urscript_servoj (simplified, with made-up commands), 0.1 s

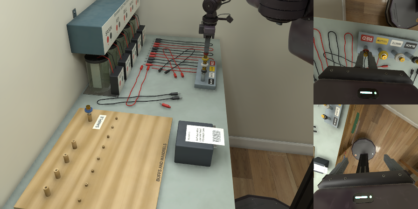R joints 157 23 -123 137 -43 40 -157, 299 -70 323, 0 0 -100, 0 -100 0, 110. L joints 91 -4 -130 39 -62 31 23, 627 65 94, 0 0 -100, -89 46 0, 13. Torso joints 829. Base. Camera -436 731 635, 76 -30 -58, -36 -93 1
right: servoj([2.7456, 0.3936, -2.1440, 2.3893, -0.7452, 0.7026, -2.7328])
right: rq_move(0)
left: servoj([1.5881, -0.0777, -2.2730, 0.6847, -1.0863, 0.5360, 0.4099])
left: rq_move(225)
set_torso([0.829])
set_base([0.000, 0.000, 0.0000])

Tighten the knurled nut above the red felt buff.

right: servoj([2.7422, 0.3914, -2.1466, 2.3886, -0.7438, 0.6975, -2.7334])
left: servoj([1.5729, -0.0778, -2.2661, 0.6786, -1.0861, 0.5240, -0.0917])
left: rq_move(255)
set_torso([0.830])
set_base([0.000, 0.000, -0.0002])
